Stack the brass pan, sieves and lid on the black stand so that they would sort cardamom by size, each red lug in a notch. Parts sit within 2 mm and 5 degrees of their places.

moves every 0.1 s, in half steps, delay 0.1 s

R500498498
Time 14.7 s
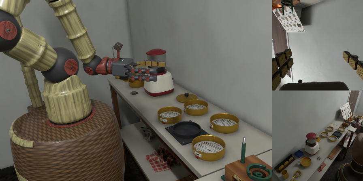C521 R518564458595507469531504595132e425466441

B500502498
B500508494
B501516489
B502524483
B502532478
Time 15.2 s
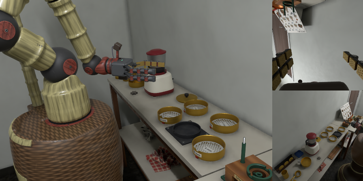C521 R515564460594507466533504594132e421466446

B503539472
B504546468
B504552464
B504556460
B505560457
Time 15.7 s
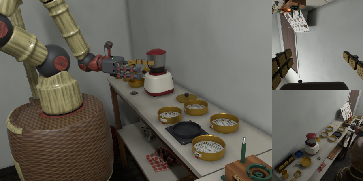C521 R503564470589507455544504590132e408466467

B506563456
B506565455
B506565454
B506565454
B505563455
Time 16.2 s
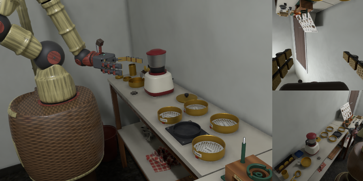C521 R488564485581507441558504581132e395466497

B505561457
B505557459
R500498496 B505553462
B504548466
B503542471
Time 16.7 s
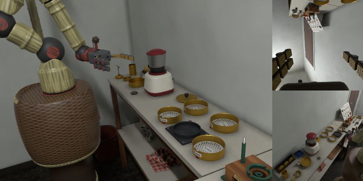C521 R478564500571507430570504572132e387466526

B502534476
B502526481
B501519487
B500511493
hold
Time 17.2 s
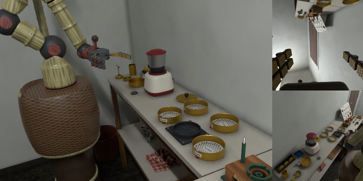C521 R475564507567507426574504567132e385466538

hold
hold
hold
hold
hold
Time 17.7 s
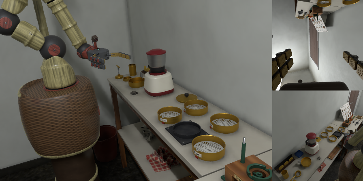C521 R475564507567507426574504567132e385466538

hold
hold
R516500530520510504500
R531504568540518507500
R534514601554520515500
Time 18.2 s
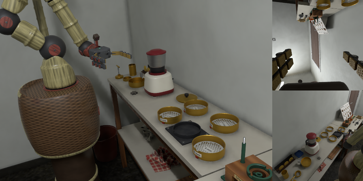C521 R477565514562518424578497562132e387463538

R522526616556518519500
R508532624556514523500e512476504
R498534624554512523500e508484504
R490530624554510523500
R488528624552508523500
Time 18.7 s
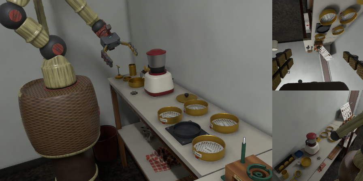C521 R479573545544562435588487546132e391458540

R488526626550506523500
R486522628548506523500
R486518628546506523500
R486512628546506521500
R488508628548506519500
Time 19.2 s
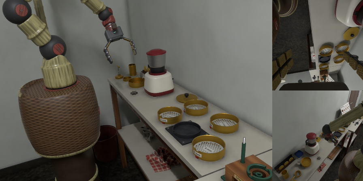C521 R476579579525590464593488535132e397454545

R492504630548508519500
R498500630548510519500e532500525
R504498630548512519500e534504527
R512492630548514517500e538508527
R520488626548516517500e542508529
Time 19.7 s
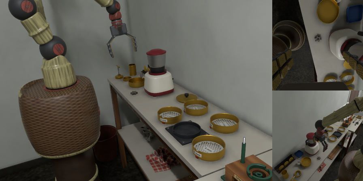C521 R476580613508600500598492520132e404454552

R530488618546518515500
R540488607544518513500
R543488587540518509500
R539488565532516507500
R523492536520510504500
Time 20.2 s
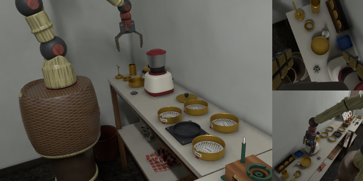C521 R485578639499595533600500502132e415457559

hold
R498496498
hold
hold
hold
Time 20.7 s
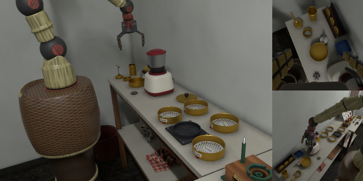C521 R486578640500593536600500501132e415457559

hold
R498496496
R496494496
hold
hold
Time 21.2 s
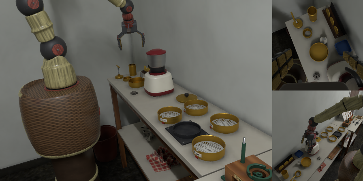C521 R486577640500593536600500501132e415457559

hold
R500500498
R498508498
R498518496e502528502
R498528496e500542500
R496540496e502550502
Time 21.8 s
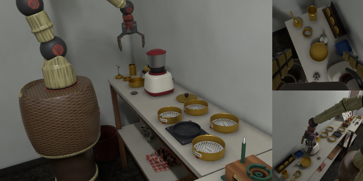C521 R487581640499593536600500501132e415462559

R500544498e506548504
R498556498e508552508
R498550498e506550506
R498544498e504548504
R498540498e504548504
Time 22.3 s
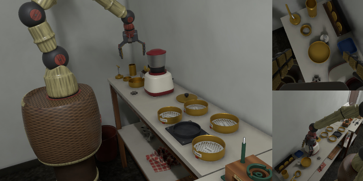C521 R486594640500593536600500501132e416474559

R498542496e504548504
R498542496e504548504
R498542498e504548504
R498540498e504548504
R498540498e504546504
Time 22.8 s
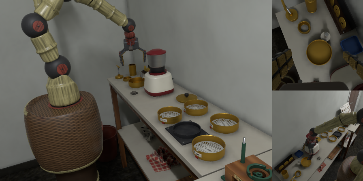C521 R486606640500593536600500501132e416487559

R498540498e504546504
R498542498e504546504
R498542498e504546504
R498540496e504544504
R498536496e504542504
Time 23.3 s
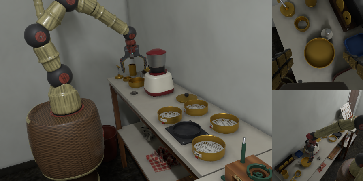C521 R486618640500593536600500501132e416498559

R500534498e504542504
R500534498e504542504
R498530498e502540502
R498518498e500532500
hold
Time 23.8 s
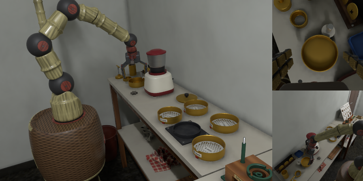C521 R486627640499593536600500501132e415508559

hold
hold
hold
R498500498
R498500496
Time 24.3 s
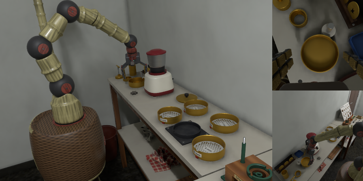C521 R486628640500593536600500501132e415508559

R502506494498500500500
R508514492496500502500
R508524496
R504528504
R500530508
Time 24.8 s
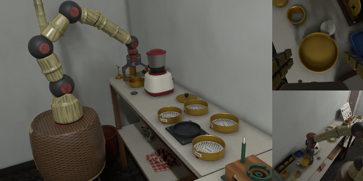C521 R488631639498594534600501501132e418509560

R498530510
R498526506
R498516504
hold
hold
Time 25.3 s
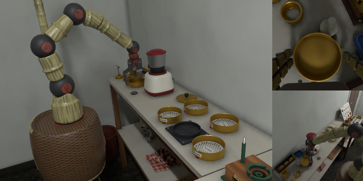C521 R488639642499594534600501501132e421512563

R498496498
hold
R498498498500500500473
hold
hold
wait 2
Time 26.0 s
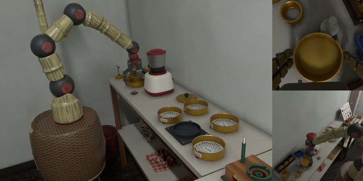C521 R488639642499594534600501501131e421512564

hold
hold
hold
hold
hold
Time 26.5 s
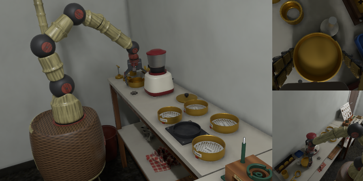C521 R488639642499594534600501501118e421512564

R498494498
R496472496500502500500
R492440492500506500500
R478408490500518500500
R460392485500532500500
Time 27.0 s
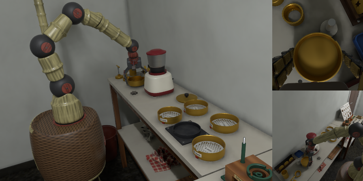C521 R487632641500594534600501497118e415508559

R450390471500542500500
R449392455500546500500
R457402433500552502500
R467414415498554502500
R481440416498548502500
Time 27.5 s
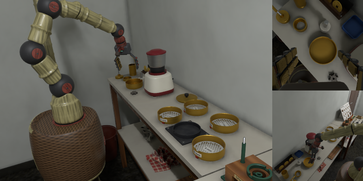C521 R476607632513594533593501462108e395500544

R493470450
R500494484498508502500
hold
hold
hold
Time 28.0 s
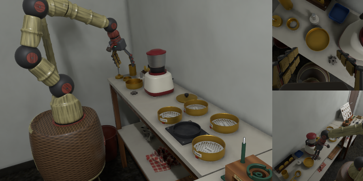C521 R474600622518594528582501443105e386499536

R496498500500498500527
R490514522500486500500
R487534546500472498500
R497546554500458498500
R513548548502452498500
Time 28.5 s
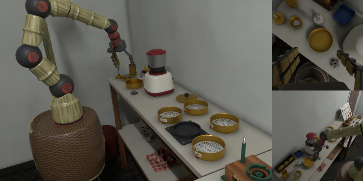C521 R472605628515594530589500455107e392500541

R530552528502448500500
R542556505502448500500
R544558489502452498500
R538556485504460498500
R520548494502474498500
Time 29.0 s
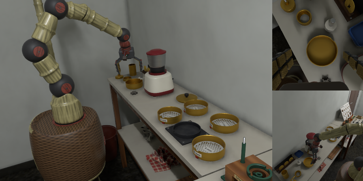C521 R482620632500594535600501498132e408504553

R508538502500486498500
R500520504
hold
hold
hold
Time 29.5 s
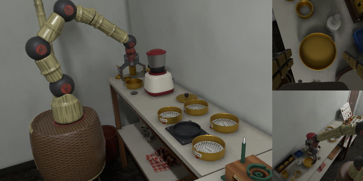C521 R483627633497594535600500508132e412506555

hold
hold
R498520504500500502500
R498540510
R498548512498500502500
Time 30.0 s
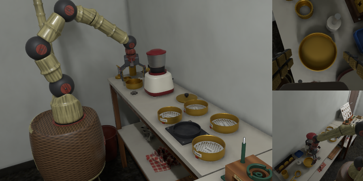C521 R483632634496594535600501507132e415508557

R498536510
R496524506
R496514504
R498504502
hold
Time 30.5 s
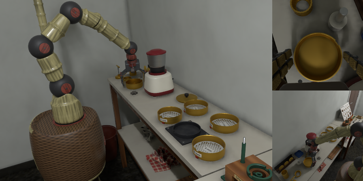C521 R483638636496594534600501507132e418510560

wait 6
R498496498500500500473
hold
hold
hold
hold
hold
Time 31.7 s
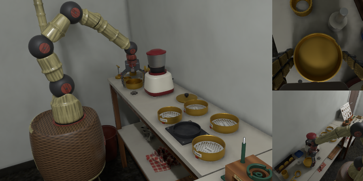C521 R483638636496594534600501507120e418510560

R498496496
hold
hold
hold
R494484498500502500500
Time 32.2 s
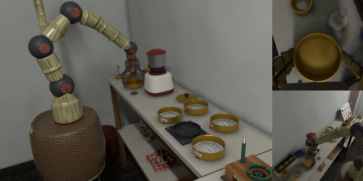C521 R483638636496594534600501507119e418510560

R488464498500506500500
R470442490502516500500
R444428477500528500500
R435420455500538500500
R443420427500546500500
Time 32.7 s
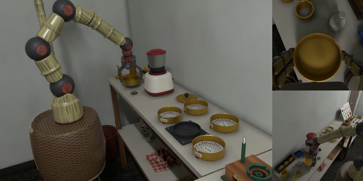C521 R476626633502594535600501492118e402503549

R466430403500552502500
R490442388498556502500
R510456384496556502500
R520466386496558502500
R528472390496558502500e446506479
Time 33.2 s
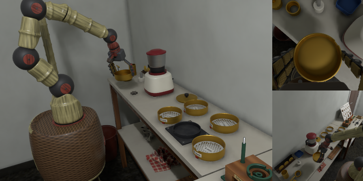C521 R471611607517594530585501447118e379500533

R532476393496558500500
R536482395496558500500
R540482397498560500500
R542488399498560500500
R542490401496558500500
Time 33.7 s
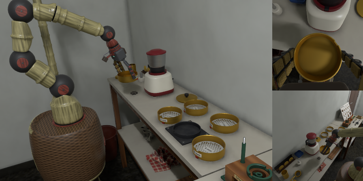C521 R481606581529594517547502412118e370501533

R542490403496558500500
R545490405498560500500
R545494405498560500500
R547496405498558500500
R547498405498558500500
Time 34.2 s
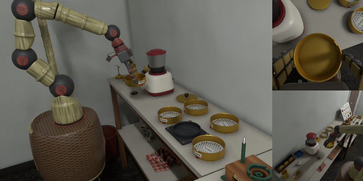C521 R492605557532595500496501400118e375499539

R549496407498558500500
R549498407498558500500
R549500407498558500500
R549504407498558502500
R551504407498558502500
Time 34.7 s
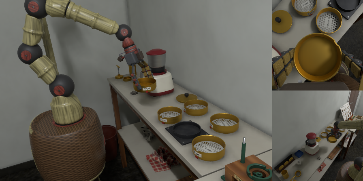C521 R505606534526595484447501415118e392498542

R553506405498558500500
R554508403498558500500
R554512401498558500500
R556514399498558500500
R558518395498558500500
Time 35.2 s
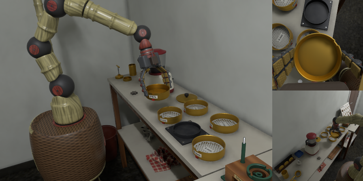C521 R519609510513595473412499453118e416501538

R560520393498558500500
R562526391500556498500
R560534391500552498500
R552542399498546500500
R541548413498540500500
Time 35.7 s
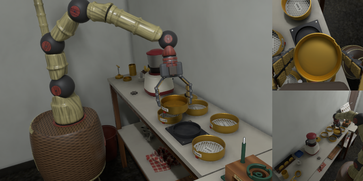C521 R535617483498596471400498502118e444511527

R525552440498528498500
R510550470498518498500
R500536492498508498500
R498516500
hold
